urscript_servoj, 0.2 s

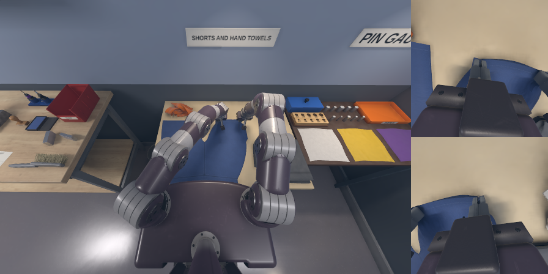R joints 8 63 12 71 18 11 -25, 636 -253 852, 41 0 -91, 0 -100 0, 4. L joints -30 79 8 39 -21 34 46, 636 -92 852, 41 -1 -91, 0 -100 1, 4. Torso joints 760. Base. Head 0 58. Camera 14 -2 1621, 53 0 -85, 0 -100 0
servoj([0.1316, 1.1059, 0.2067, 1.2305, 0.3115, 0.1858, -0.4302]) # right
rq_move(244) # right
servoj([-0.5242, 1.3724, 0.1410, 0.6880, -0.3691, 0.5900, 0.8026]) # left
rq_move(244) # left
set_torso([0.760])
set_base([0.000, 0.000, 0.0000])
set_head([-0.0017, 1.0131])

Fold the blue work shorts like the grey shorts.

servoj([0.1349, 1.0117, 0.2248, 1.3073, 0.3170, 0.1888, -0.4383]) # right
rq_move(241) # right
servoj([-0.5334, 1.2486, 0.1905, 0.7854, -0.3840, 0.5773, 0.8285]) # left
rq_move(255) # left
